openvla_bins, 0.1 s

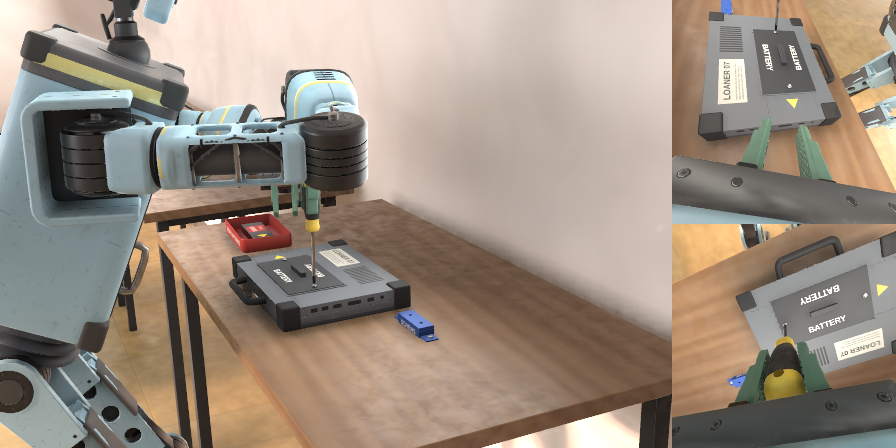R -48 -35 1492, 1 96 26, -26 -25 93, 32. L -110 -30 1795, 7 83 -55, -100 6 -2, 30. Base. Camera 584, -5 -96 -28

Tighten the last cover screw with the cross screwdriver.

128 128 127 126 85 115 0 128 128 128 128 128 128 70 128 128 128
